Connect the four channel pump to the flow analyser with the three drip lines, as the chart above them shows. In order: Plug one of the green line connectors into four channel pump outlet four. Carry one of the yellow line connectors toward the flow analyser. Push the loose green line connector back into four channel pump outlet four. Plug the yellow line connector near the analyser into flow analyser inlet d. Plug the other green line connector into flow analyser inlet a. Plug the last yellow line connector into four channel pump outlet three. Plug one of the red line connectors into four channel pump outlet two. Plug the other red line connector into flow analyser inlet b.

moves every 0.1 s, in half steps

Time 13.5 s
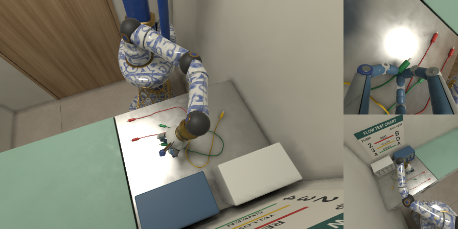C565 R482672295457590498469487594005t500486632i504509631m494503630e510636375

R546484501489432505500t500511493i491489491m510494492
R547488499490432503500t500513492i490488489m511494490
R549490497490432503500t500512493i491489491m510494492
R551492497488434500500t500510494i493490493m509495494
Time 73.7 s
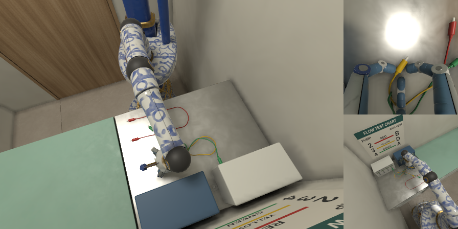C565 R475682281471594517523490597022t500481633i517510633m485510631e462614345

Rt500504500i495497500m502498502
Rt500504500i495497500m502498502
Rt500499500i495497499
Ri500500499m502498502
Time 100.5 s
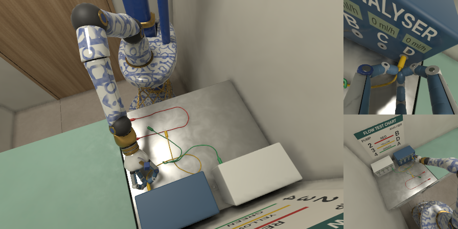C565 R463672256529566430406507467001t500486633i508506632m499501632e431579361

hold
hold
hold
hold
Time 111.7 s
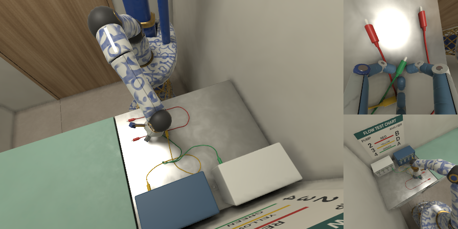C565 R464681316476594525549490586022t500481632i517510633m486510631e442580360

R496508501t500504500i496498500m501498502
Rt500503500i496498500m501497502
Rt500503500i496498500m501497502
Rt500499501i501500500m501497502
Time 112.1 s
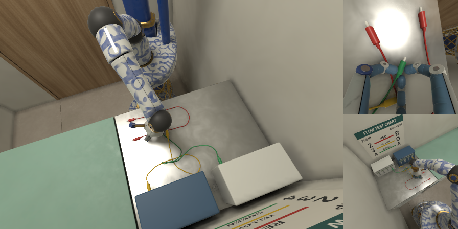C565 R464681316475594525549490586015t500484632i514509633m489509631e442580359

Rt500498500i501500499m502497501
Rm502497501
R496508501m502497501
Rm502497501
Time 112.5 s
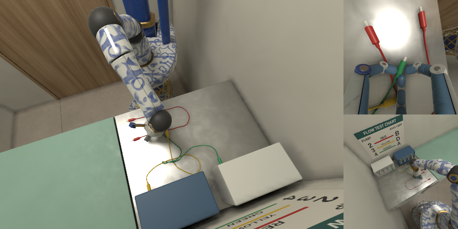C565 R464682316475594525549490586014t500483632i515509632m492507631e442580359

R496508501t500501501i499499500m499499501
Rt500504498i495497497m502497497
Rt500507496i490494494m506494494
R498508502t500509495i489493492m508493493
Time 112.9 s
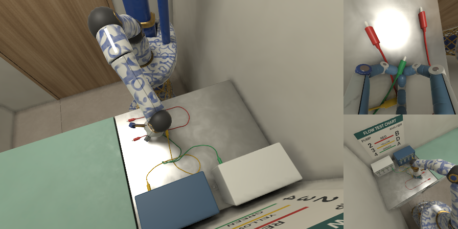C565 R464682316475594525549490586009t500484631i510508631m494506629e442580359

R498508502
hold
Ri494494495
hold
R500498500500500500500t500510495i491492492m508492493
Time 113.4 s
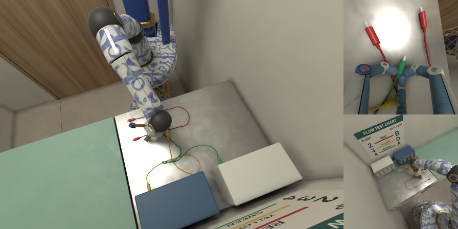C565 R464682316475594525550490586007t500485631i509508630m495506629e442580359

R500496500t500511494i490491491m510491492
R500490502502500502500
R500478502t500508497i494493495m506493495
R500468502m506493495
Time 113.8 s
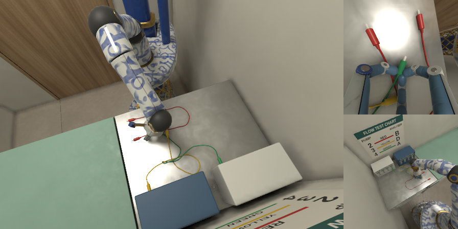C565 R464679317474593525550490586007t500485631i508508630m495506630e442579360

R500464500t500509496
R500468500i493493494m507492494
hold
R498496500
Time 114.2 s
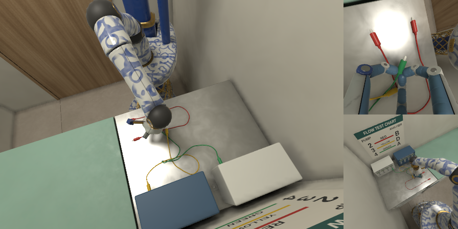C565 R464673317474593525550491586007t500485632i508508631m495506631e442577362

hold
hold
hold
R491496493
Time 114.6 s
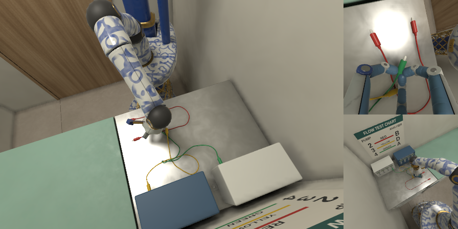C565 R464673317474593525550490586007t500485632i508508631m495506631e442577362

R478492483500498500500
R462488466500492500500
R453482447498482502500
R459480433497464504500
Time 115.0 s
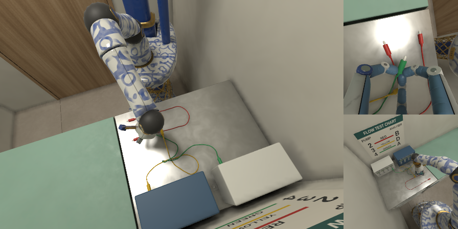C565 R456671309472593523544491589007t500485632i508508631m495506631e440579361

R470482427495448507500t500510495i492492493m508492493
R488486432493438507500t500511494i491491491m510491491
R500488441491434507500t500512493i489490490m511490490
R511490451491432507500t500513492i488490489m512490489
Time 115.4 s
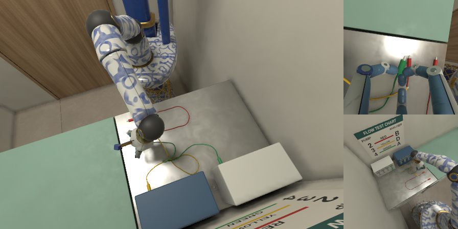C565 R452668294462592505502495600006t500485632i508508631m496506631e440581358

R520492458491432505500
R527494464490432503500
R531494470490430501500
R536496475490430501500
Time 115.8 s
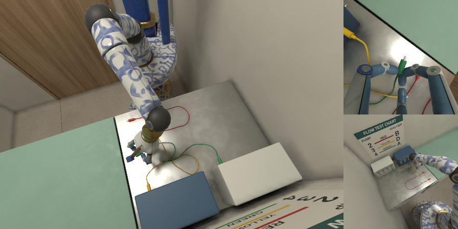C565 R457666285464591480453500588006t500486632i508508631m496506631e440578361

R539498479490430499500
R545500484490432497500
R546502488490432497500
R554504490491432495500
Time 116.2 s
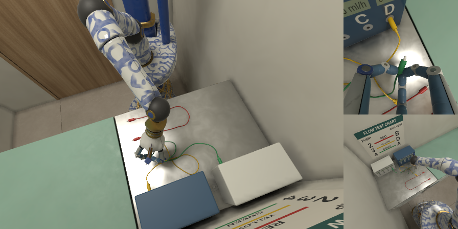C565 R467666280481589460416506553006t500486632i508508631m496506631e436575365

R560506492493432493500
R565508497493432493500
R573512498493434493500
R585518496495442491500
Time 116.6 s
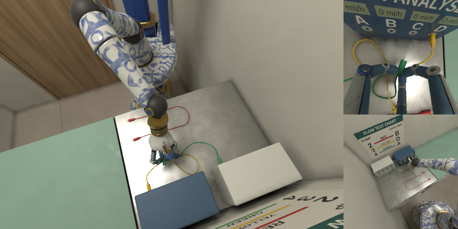C565 R482668279507587452401511506006t500486632i508508631m496506631e430576364

R592524493497450492500
R581526487499468496500
R563526481498488498500
R541520480
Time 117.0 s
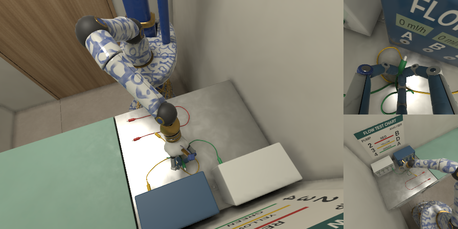C565 R499674275521587454403514482006t500486632i508508631m496506631e432585356

R522512485
R509506491t500512493i490491490m510490490
R502502498t500510495i493492493m508492493
hold
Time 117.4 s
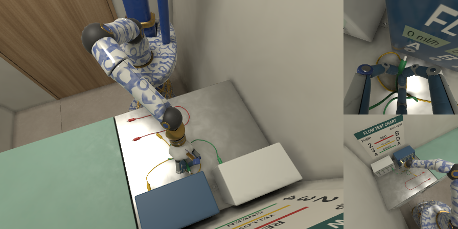C565 R502675273521586454403514482006t500486632i508508631m496506631e435588354

hold
hold
R500498498502500498500
R501498494
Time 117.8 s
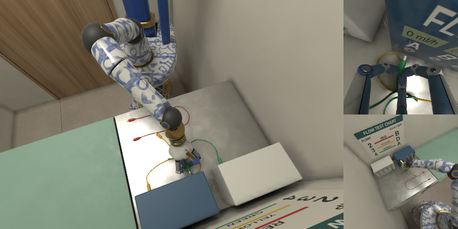C565 R502675273522586455403515482006t500486633i508508632m496506631e434588354

R501496490
R504494488
R504496488
R502498488
